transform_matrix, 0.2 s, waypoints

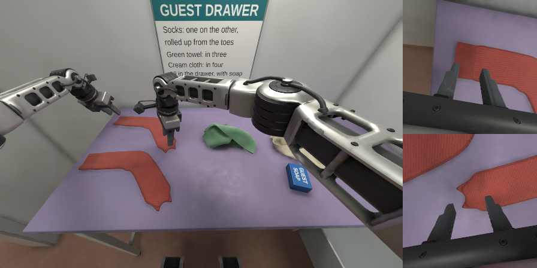R 496 129 880, -1 16 -99, 89 46 6, 49. L 655 408 890, 43 -12 -89, -11 -99 8, 34. Base. Head 0 43. Camera 123 0 1247, 73 0 -68, 0 -100 0
right matrix: -0.462 0.887 -0.010 0.496 0.875 0.457 0.156 0.129 0.143 0.063 -0.988 0.880; gripper: 0.049
left matrix: 0.894 -0.113 0.433 0.655 -0.064 -0.990 -0.125 0.408 0.443 0.084 -0.893 0.890; gripper: 0.034
base: 0.000 0.000 0.000
head: 0.000 0.750

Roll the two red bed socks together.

right matrix: -0.463 0.887 -0.009 0.496 0.875 0.458 0.154 0.133 0.141 0.063 -0.988 0.850; gripper: 0.038
left matrix: 0.891 -0.115 0.439 0.675 -0.064 -0.989 -0.131 0.420 0.449 0.089 -0.889 0.852
base: 0.000 0.000 0.001
